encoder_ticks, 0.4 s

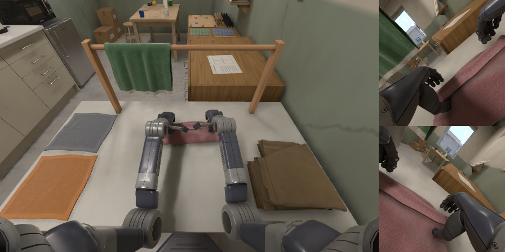R joints -24 29 20 77 -9 -51 -1, 649 -103 836, 29 3 -96, 95 8 29, 56, tips 15 12 124, 21 82 125, 4 82 125, -12 82 122, -27 85 109. L joints -34 28 30 81 -13 -52 -2, 633 93 836, 28 -2 -96, -96 8 -28, 55, tips 14 -12 125, 21 -82 125, 4 -82 125, -13 -82 122, -28 -84 109. Torso joints 559. Base. Head 0 48. Camera 113 0 1419, 67 0 -74, 0 -100 0
1770,2379,2277,2926,1945,1471,2036,56,15,12,124,21,82,125,4,82,125,-12,82,122,-27,85,109,1667,2369,2385,2964,1905,1462,2025,55,14,-12,125,21,-82,125,4,-82,125,-13,-82,122,-28,-84,109,559,0,0,2048,2048,2594

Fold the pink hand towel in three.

1756,2388,2298,2899,1936,1522,2031,55,15,12,124,20,82,125,4,82,125,-12,83,122,-27,84,110,1673,2376,2383,2928,1904,1525,2029,56,15,-12,125,20,-82,125,4,-82,125,-13,-82,122,-27,-85,109,559,0,0,2048,2049,2594
